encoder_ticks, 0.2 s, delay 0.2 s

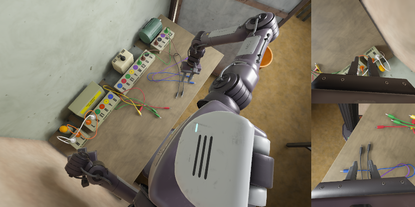R joints 31 87 -81 94 -47 20 148, 232 -416 919, -15 42 -89, 83 55 11, 30. L joints -17 1 2 129 9 -100 -54, 386 248 1050, 21 0 -98, 68 71 15, 24. Torso joints 927. Base. Camera 173 60 1939, 11 -23 -97, -80 -59 5
2401,3036,1122,3115,1510,2274,3735,30,1857,2061,2068,3517,2151,905,1429,24,927,0,0,2048

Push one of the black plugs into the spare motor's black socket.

2382,2984,1115,3054,1497,2300,3842,30,1857,2061,2068,3517,2151,905,1429,24,927,0,0,2048
